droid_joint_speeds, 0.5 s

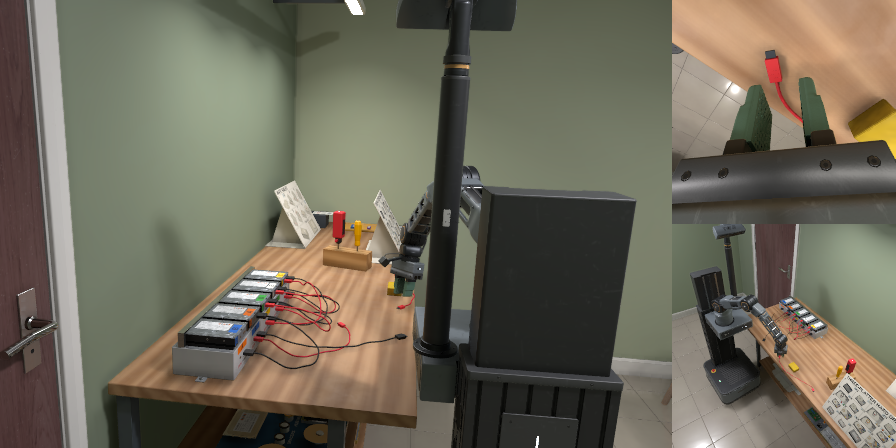R joints -19 60 73 11 53 -125, 564 208 53, -13 12 -98, 68 73 -1, 28. Torso joints 548. Base. Camera -1046 283 598, 98 9 -20, 10 -99 3

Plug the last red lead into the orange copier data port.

[0.01, 0.04, 0.05, 0.01, -0.09, -0.03, 0.77, 0.000, 0.000, 0.000, 0.000]
